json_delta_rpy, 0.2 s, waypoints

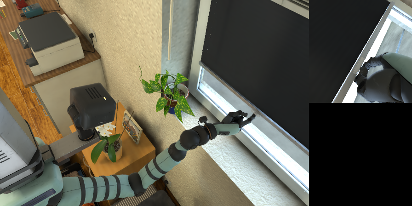R 762 -137 649, 90 42 12, 42 -91 -1, 0, tips 33 78 94, 26 109 122, 5 41 64, -11 37 58, -27 37 54. Base. Camera 156 -451 1405, 35 54 -77, 83 -56 -1

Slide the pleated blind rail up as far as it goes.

{"arm": {"position": {"x": 0.6, "y": 0.2, "z": 51.6}, "rotation": {"roll": 0.1, "pitch": -1.6, "yaw": 0.0}, "thumb": {"thumb_x": -0.4, "thumb_y": 0.0, "thumb_z": 0.4}, "index": {"index_x": 0.0, "index_y": 1.4, "index_z": -0.5}, "middle": {"middle_x": 0.0, "middle_y": 0.0, "middle_z": -0.1}, "ring": {"ring_x": 0.2, "ring_y": 0.1, "ring_z": 0.4}, "little": {"little_x": 0.4, "little_y": -0.3, "little_z": 0.6}}}
